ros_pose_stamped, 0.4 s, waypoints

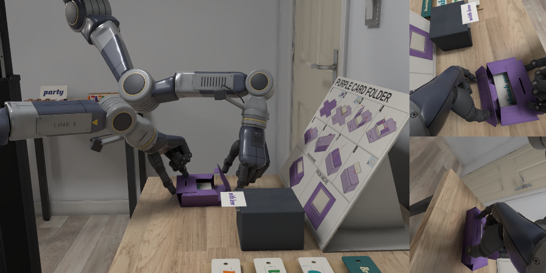R 433 85 42, 41 19 -89, -18 98 12, 49, tips 15 4 124, 15 90 126, 7 44 74, -10 40 66, -21 38 59. L 540 144 36, -51 6 -86, -61 68 41, 50, tips 15 -3 124, 14 -91 125, 6 -44 74, -10 -40 66, -21 -39 60. Base. Camera 936 -733 363, -46 86 -22, 89 46 -2
right_pose: {position: {x: 0.4327, y: 0.0850, z: 0.0417}, orientation: {x: -0.076, y: 0.970, z: 0.081, w: 0.217}}
right_gripper: {position: 0.0485}
right_thumb: {thumb_x: 0.0154, thumb_y: 0.0035, thumb_z: 0.1244}
right_index: {index_x: 0.0152, index_y: 0.0904, index_z: 0.1257}
right_middle: {middle_x: 0.0066, middle_y: 0.0437, middle_z: 0.0743}
right_ring: {ring_x: -0.0096, ring_y: 0.0404, ring_z: 0.0656}
right_little: {little_x: -0.0214, little_y: 0.0385, little_z: 0.0594}
left_pose: {position: {x: 0.5403, y: 0.1443, z: 0.0359}, orientation: {x: 0.377, y: -0.887, z: -0.131, w: 0.230}}
left_gripper: {position: 0.0495}
left_thumb: {thumb_x: 0.0148, thumb_y: -0.0029, thumb_z: 0.1237}
left_index: {index_x: 0.0141, index_y: -0.0913, index_z: 0.1251}
left_middle: {middle_x: 0.0063, middle_y: -0.0435, middle_z: 0.0743}
left_ring: {ring_x: -0.0098, ring_y: -0.0403, ring_z: 0.0661}
left_little: {little_x: -0.0215, little_y: -0.0391, little_z: 0.0597}
base: {forward: 0.0000, left: 0.0000, turn_left: 0.000}

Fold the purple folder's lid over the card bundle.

right_pose: {position: {x: 0.4330, y: 0.0831, z: 0.0411}, orientation: {x: -0.099, y: 0.968, z: 0.081, w: 0.216}}
right_gripper: {position: 0.0480}
right_thumb: {thumb_x: 0.0145, thumb_y: 0.0035, thumb_z: 0.1244}
right_index: {index_x: 0.0152, index_y: 0.0904, index_z: 0.1247}
right_middle: {middle_x: 0.0066, middle_y: 0.0438, middle_z: 0.0745}
right_ring: {ring_x: -0.0096, ring_y: 0.0404, ring_z: 0.0650}
right_little: {little_x: -0.0212, little_y: 0.0385, little_z: 0.0594}
left_pose: {position: {x: 0.5268, y: 0.1379, z: 0.0441}, orientation: {x: 0.399, y: -0.877, z: -0.128, w: 0.236}}
left_gripper: {position: 0.0489}
left_thumb: {thumb_x: 0.0157, thumb_y: -0.0029, thumb_z: 0.1247}
left_index: {index_x: 0.0161, index_y: -0.0893, index_z: 0.1261}
left_middle: {middle_x: 0.0063, middle_y: -0.0435, middle_z: 0.0746}
left_ring: {ring_x: -0.0098, ring_y: -0.0403, ring_z: 0.0662}
left_little: {little_x: -0.0213, little_y: -0.0391, little_z: 0.0597}
base: {forward: 0.0001, left: 0.0000, turn_left: 0.000}
